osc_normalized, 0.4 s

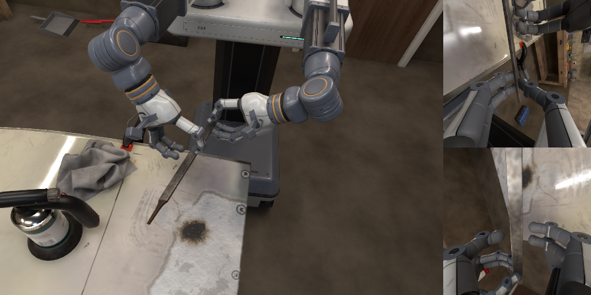R 640 -129 175, 26 54 -80, -23 -77 -60, 35, tips 0 -27 130, 12 25 131, -12 25 131. L 548 -84 173, -15 -79 -59, -37 -51 78, 0, tips 0 8 145, 12 -10 147, -12 -5 145. Camera 1012 -59 711, -60 0 -80, -9 99 6

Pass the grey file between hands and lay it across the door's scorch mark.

[-0.031, -0.062, 0.105, 0.000, 0.000, 0.000, 0.42, 0.000, 0.005, -0.006, 0.000, 0.000, 0.000, 0.000, 0.000, 0.000, 0.003, 0.002, -0.002, -0.008, -0.030, 0.001, 1.00, 0.000, 0.000, 0.000, 0.000, 0.000, 0.000, 0.000, 0.000, 0.000]
